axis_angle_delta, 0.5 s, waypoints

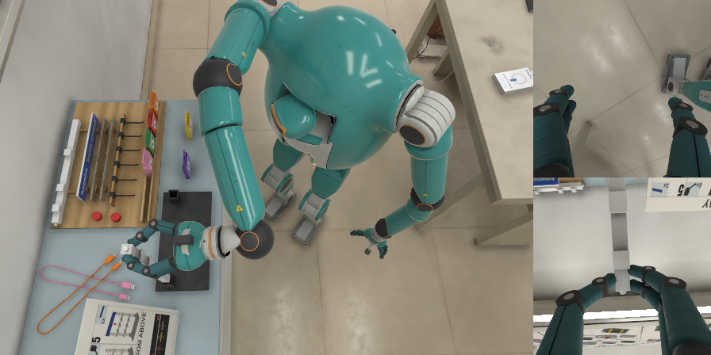R 629 -47 1189, 62 -74 -26, 76 65 1, 13, tips 0 -15 144, 12 15 146, -12 15 146. L 29 364 351, 0 0 -100, 2 -100 0, 126, tips 0 75 145, 12 -74 147, -12 -74 147. Base. Camera 613 234 1916, -33 -23 -92, -62 79 3

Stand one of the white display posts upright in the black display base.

right position: 0.1 0.0 -1.1; gripper: 0.0; thumb: 0.0 3.0 -1.6; index: 0.0 -2.6 -1.2; middle: 0.0 -2.6 -1.2
left position: 0.0 0.0 0.0
base: 0.0 0.0 0.0
